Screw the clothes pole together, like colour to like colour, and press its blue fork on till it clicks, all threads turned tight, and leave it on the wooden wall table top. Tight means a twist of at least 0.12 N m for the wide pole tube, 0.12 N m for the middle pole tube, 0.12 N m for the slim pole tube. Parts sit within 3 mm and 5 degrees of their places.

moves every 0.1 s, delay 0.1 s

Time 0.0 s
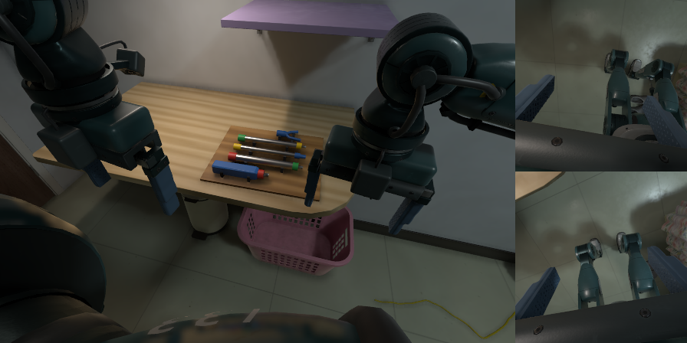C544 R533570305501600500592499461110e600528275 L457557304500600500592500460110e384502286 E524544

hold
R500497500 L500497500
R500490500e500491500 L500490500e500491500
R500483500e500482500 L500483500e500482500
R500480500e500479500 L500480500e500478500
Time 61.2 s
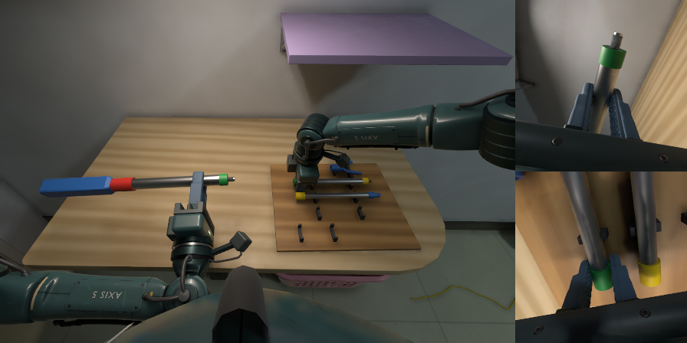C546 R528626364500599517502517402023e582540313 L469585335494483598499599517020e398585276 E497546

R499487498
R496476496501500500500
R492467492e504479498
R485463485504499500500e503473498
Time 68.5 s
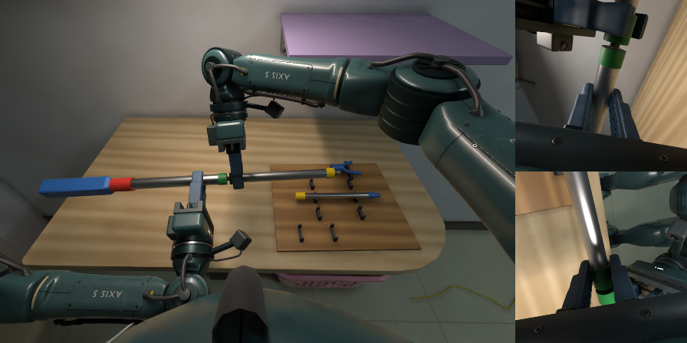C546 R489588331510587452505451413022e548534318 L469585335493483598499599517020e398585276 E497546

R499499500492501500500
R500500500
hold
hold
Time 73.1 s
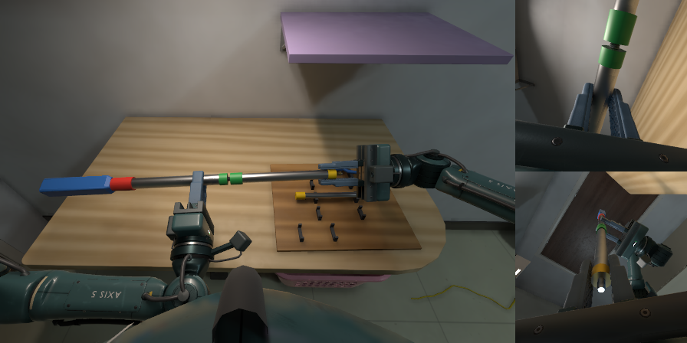C546 R529583334400502495505571430020e620563274 L469584335494483598499599517020e398584276 E497546

R500500500443502498500
R500499500443502498500e502488505
R500499500443502498500
R500500500442502498500
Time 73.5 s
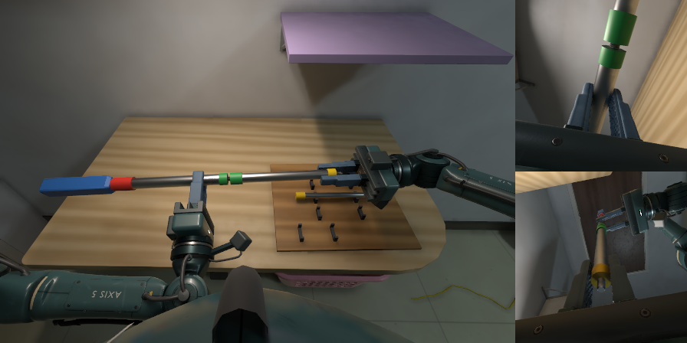C546 R529583334400502494505495400020e621559276 L469584335494483598499599517020e398584276 E497546

R500500500442502498500
R500500500443502498500
R500500500443502497500e500490505
R500500500443502497500
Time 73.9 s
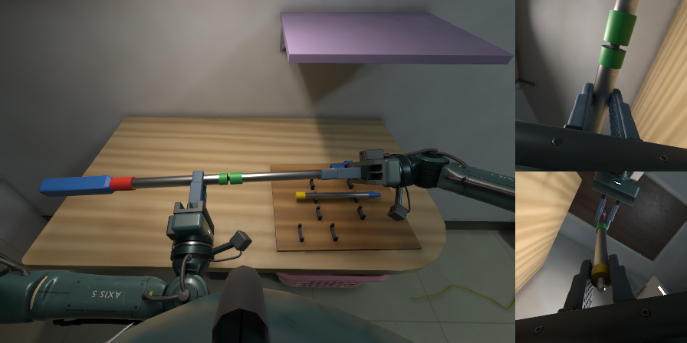C546 R529583334400502495502421439020e621556277 L469584335494483598499599517020e398584276 E497546

R500500500443502497500
R500500500442502498500e499491506
R500500500442502498500
R499500501443502498500
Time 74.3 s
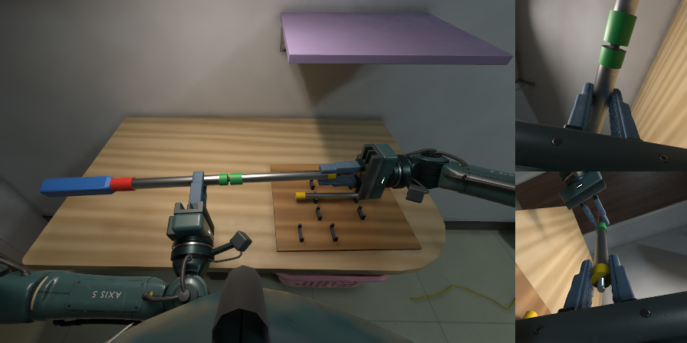C546 R529584334400502495497402521020e621552279 L469584335494483598499599517020e398584276 E497546

R500500500443501498500
R500500500443501498500e499490505
R500500500443502498500
R499500500442502497500
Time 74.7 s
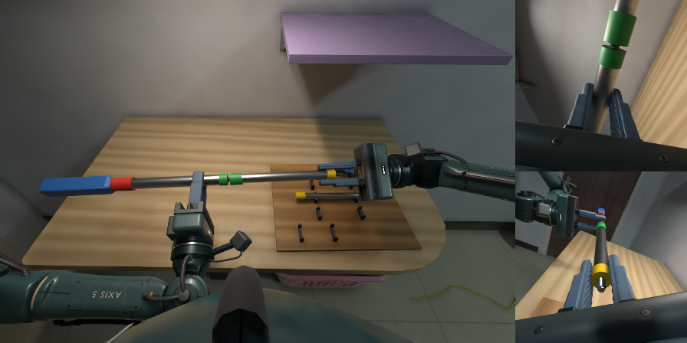C546 R529583334400502495494452588020e621548281 L469584335494483598498599517020e398584276 E497546

R500500500442502497500
R500500500443502498500e497489507
R500500500443502498500
R499500500443502497500
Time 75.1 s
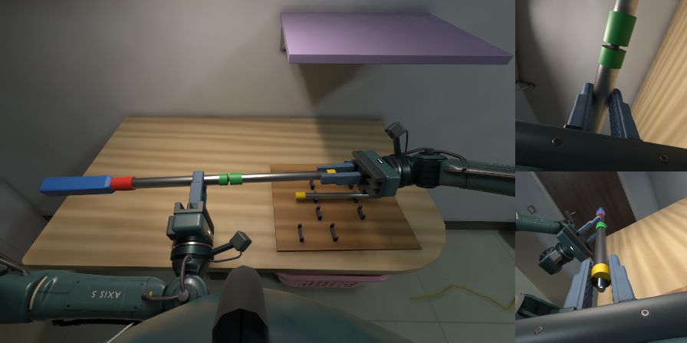C546 R529583334400502495496536593020e620544283 L469584335494483598498599517020e398584276 E497546

R500501500443502497500
R500501500443502497500
R500500500442502497500
R499500500442502497500
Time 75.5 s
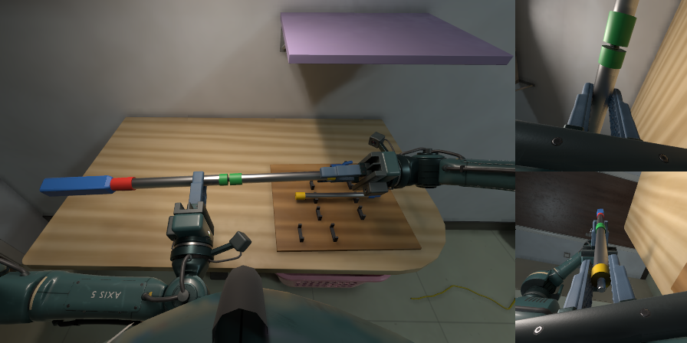C546 R529583334400502494500594533020e619540286 L469584335494483598499599517020e398584276 E497546

R499500500447502497500
R500500500467501498500
hold
R500501500498500500500
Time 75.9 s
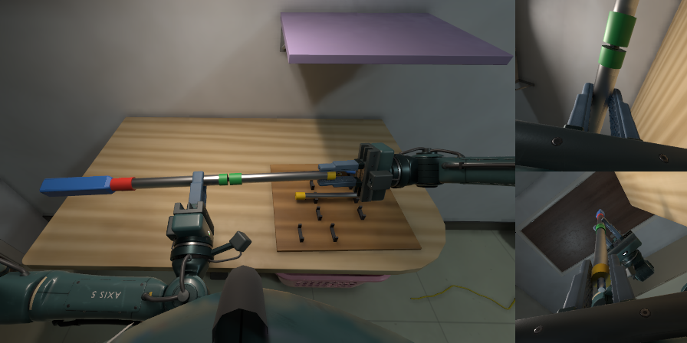C546 R529583334400502495504593463020e617537288 L469584335494483598499599517020e398584276 E497546

hold
hold
R500499500500500500511
hold
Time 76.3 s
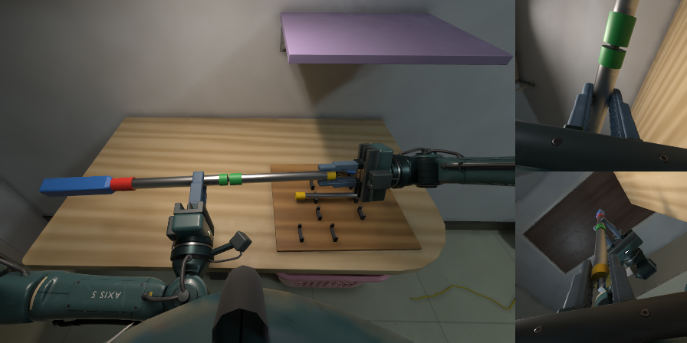C546 R529584334400502494504592461020e617537288 L469584335494483598499599517020e398584276 E497546

R500500500
hold
R500500500504500500500
R500500500524500501500
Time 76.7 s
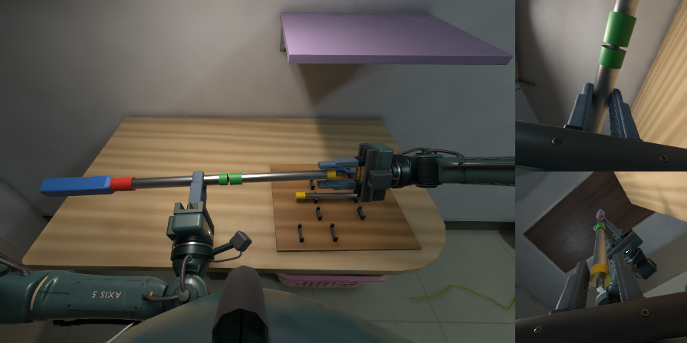C546 R529584334400502494504592461031e617537288 L469584335494483598499599517020e398584276 E497546

R500500499546499502500
R500500499556498502500
R500500500557499502500
R500500501557499502500
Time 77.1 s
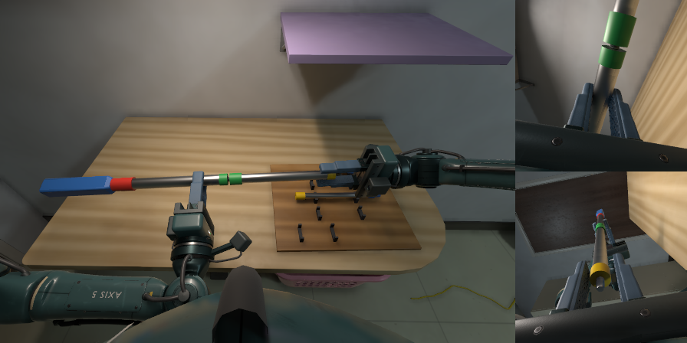C546 R529584334400502494501598517031e619540286 L469584335494483598499599517020e398584276 E497546

R500500500557498502500
R500500500557498502500
R500500500557498503500e502508495
R500500500558498503500
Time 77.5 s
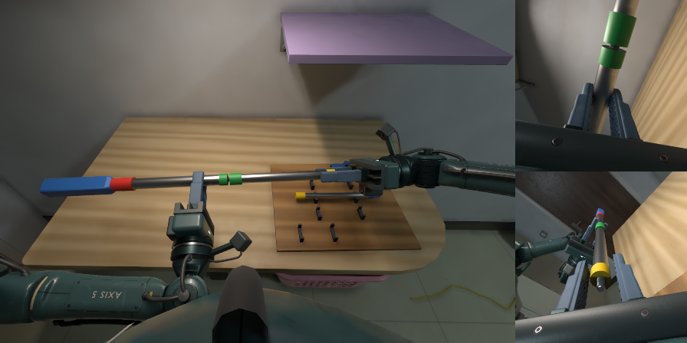C546 R529584334400503495497551586031e620545283 L469584335494483598499599517020e398584276 E497546

R500500500558499502500
R501500500557499502500
R501499500557498503500e500506498
R500500500557498503500
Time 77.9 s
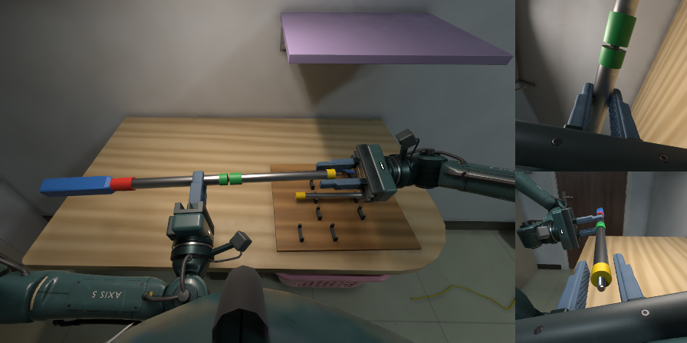C546 R529584334400503495494468594031e621549280 L469584335494483598499599517020e398584276 E497546

R499500500557499502500
R500500500557499502500
R500500500557499502500
R500500500557498503500
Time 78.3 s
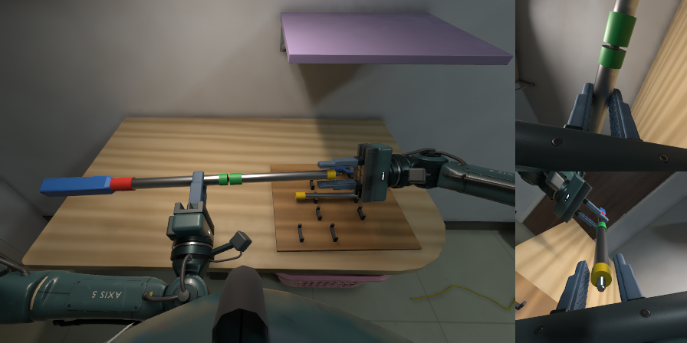C546 R529584334400503495496407537031e621553279 L469584335494483598499599517020e398584276 E497546

R500500500558498503500e500506497
R500500500558499502500
R500499500557499502500
R500500500557498502500
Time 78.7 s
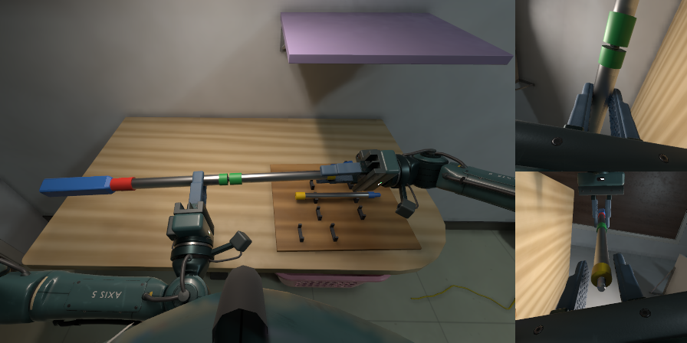C546 R529583334400503495500412453031e621556277 L469584335494483598499599517020e398584276 E497546

R500500500557498502500
R500500500557499503500e499508496
R500500500557498503500
R500500500557498502500
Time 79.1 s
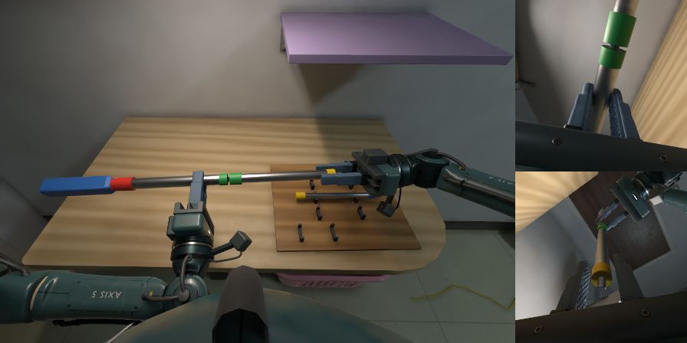C546 R529584334400502495504478403031e621560275 L469584335494483598499599517020e398584276 E497546

R500500500557499502500
R500499499558499503500e498509496
R500500499554498502483
R500500500533499501500
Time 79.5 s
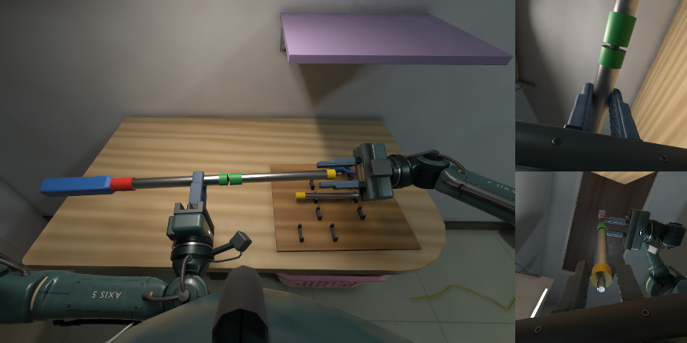C546 R529584334400502495505560420031e620565273 L469584335494483598499599517020e398584276 E497546

R500500501511500501500
R500500500502500500500
R500499500496500500500
R500500500476501499493
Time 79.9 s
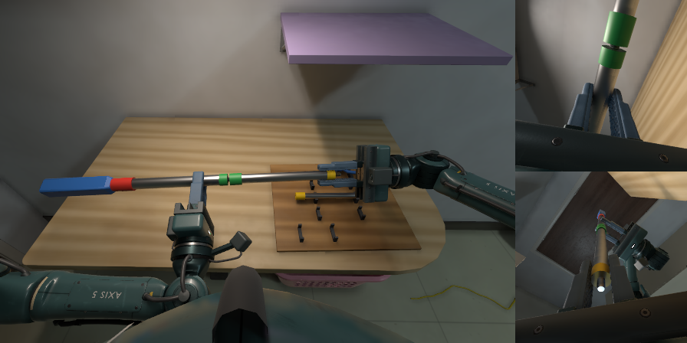C546 R529584334400503495505581442020e619566273 L469585335494483598499599517020e398585276 E497546

R500500500454501498500
R500500500444502498500
R500500500443502498500e503488505
R500500500443502498500
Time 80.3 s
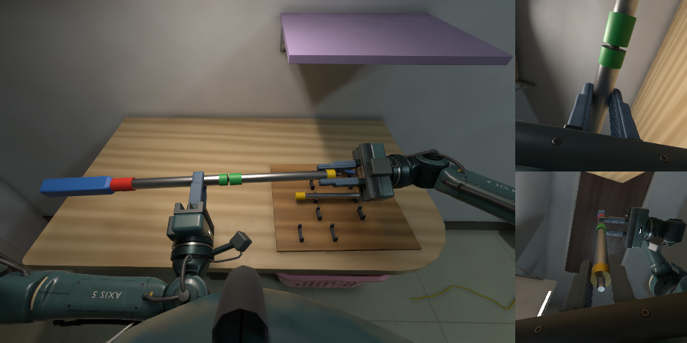C546 R529584334400503495506537407020e620564274 L469585335494483598499599517020e398584276 E497546

R500499500443502498500
R500500500443502498500
R500500500443502498500
R500500501442502498500e501489505
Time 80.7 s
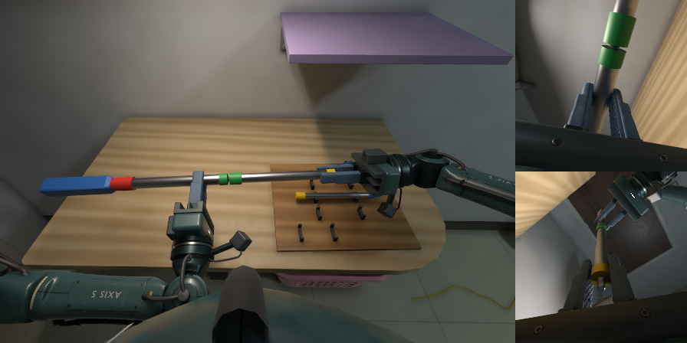C546 R529583334400502494504454411020e621559276 L469584335494483598499599517020e398584276 E497546

R500500501442502497500
R500500500443502497500
R500500500443502497500
R500500500443502497500
